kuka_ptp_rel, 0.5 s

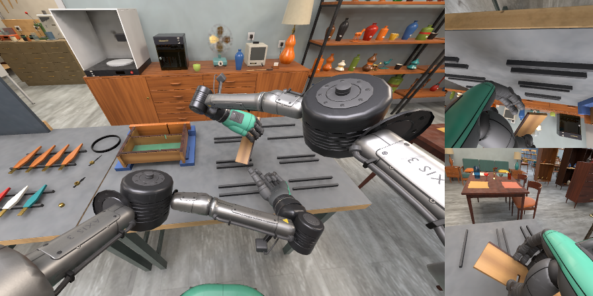R joints 101 -5 -114 52 -107 115 -5, 588 -95 174, 44 -34 -83, -45 -89 13, 33, tips 14 23 124, 21 70 125, 4 73 126, -12 66 122, -28 68 109. L joints 65 -7 -102 91 -5 -108 -35, 438 -98 110, 83 53 15, -43 45 78, 40, tips 15 -19 124, 23 -74 125, 6 -74 125, -10 -40 66, -21 -39 59. Torso joints 290. Base. Head 1 38. Camera 121 1 511, 74 1 -68, 1 -100 0

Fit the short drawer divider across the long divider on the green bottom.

R: PTP_REL {A1 5.30, A2 0.52, A3 -6.17, A4 11.55, A5 10.99, A6 0.09, A7 13.01}
R: GRIP(18.7)
L: PTP_REL {A1 -4.92, A2 -0.57, A3 4.71, A4 -6.98, A5 -9.58, A6 4.19, A7 -9.27}
L: GRIP(39.9)
